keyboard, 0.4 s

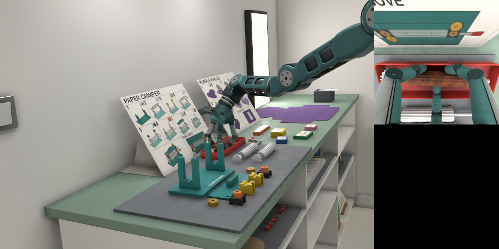R 102 383 1497, -12 99 7, 85 6 52, 42, tips 0 -33 152, 25 14 151, -23 13 151. Base. Camera 1277, -1 19 98, 100 7 0

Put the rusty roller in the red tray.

> d1 r22 z7 thumb 0 6 -1 index -12 -6 -2 middle 8 -5 -1
